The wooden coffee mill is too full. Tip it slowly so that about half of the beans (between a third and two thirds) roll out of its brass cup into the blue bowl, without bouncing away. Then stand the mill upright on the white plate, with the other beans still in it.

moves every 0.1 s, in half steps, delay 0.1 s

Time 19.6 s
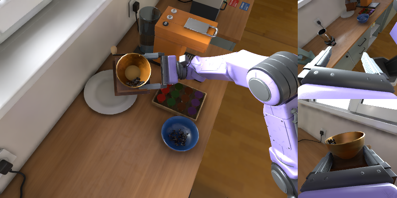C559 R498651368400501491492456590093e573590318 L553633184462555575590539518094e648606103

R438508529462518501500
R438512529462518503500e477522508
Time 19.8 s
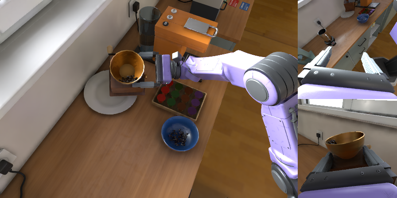C559 R493652371400501495495466594093e572592319 L553633184462555575590539518094e648606103

R438514529462518503500e475524509
R436518527462516503500e475528514
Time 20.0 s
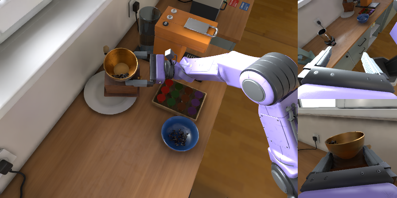C559 R488653373400501501500477597093e570594320 L553633184462555574590539518094e648606103

R441522527464516504500e481530519
R452532522472514504500e491532527
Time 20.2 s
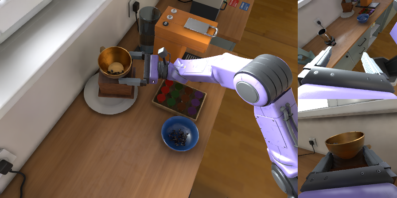C559 R483655375400501505505487599093e568596321 L553633184462555575590539518094e648606103

R468542516479510504500e496534531
R484548508488506503500e496534531
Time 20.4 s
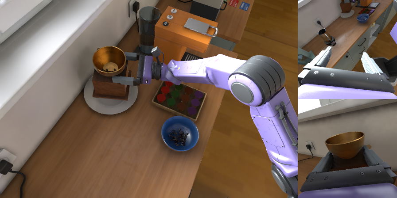C559 R479658377400501509509496600093e567599323 L552633184462555575590539518094e648606103

R495546503e496532527
R500536500e497526521
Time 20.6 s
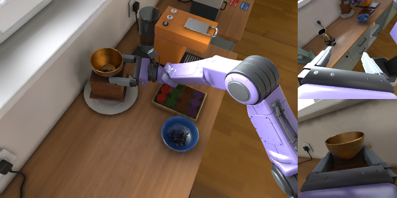C559 R477662378401501510510499599093e567601325 L553633184462555575590539518094e648606103

R501526497e498520516
R502518496e500514512
